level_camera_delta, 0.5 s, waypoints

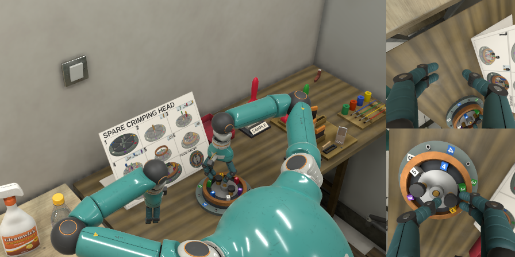R 113 1303 1363, 0 100 0, -89 0 46, 33, tips 0 -26 145, 12 24 146, -12 24 147. L -113 1274 1179, -11 95 28, -14 -29 95, 45, tips 0 31 145, 12 -31 146, -12 -31 146. Base. Camera 2172, 1 63 78, 100 -2 0

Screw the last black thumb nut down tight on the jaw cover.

R500500500500501500491t500505500i500496501m500494500 L500500500500500500501t500500500i500499500m500500500
